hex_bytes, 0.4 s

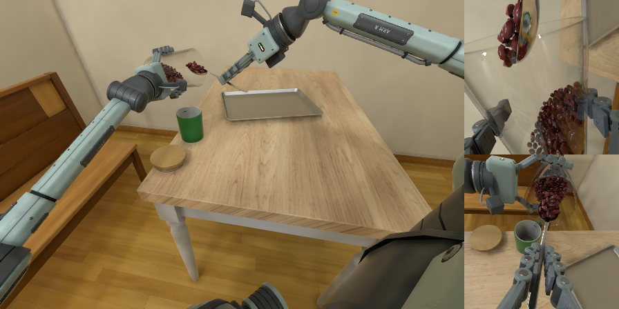R -15 178 537, -69 65 33, 43 0 90, 8. L -176 189 639, 19 6 98, 21 97 -10, 96. Camera 385, 0 64 77, 100 0 0

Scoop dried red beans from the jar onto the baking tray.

6FE8557657F7834803F4A7497D1833800800800447
